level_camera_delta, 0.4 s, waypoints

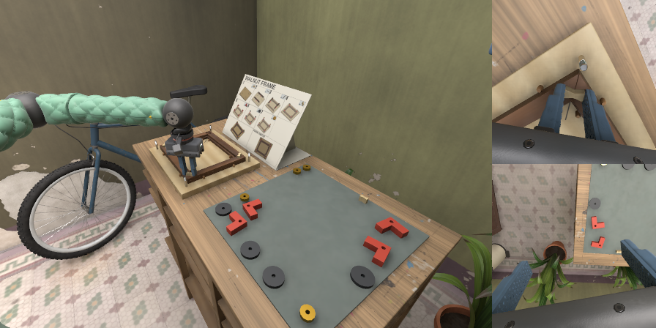R 319 36 247, 0 100 0, -77 0 64, 110. L -207 459 670, 0 100 0, -98 0 18, 23. Base. Camera 519, -1 54 84, 100 3 0

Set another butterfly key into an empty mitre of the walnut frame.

R500500500 L500497500500500500515 B500500500
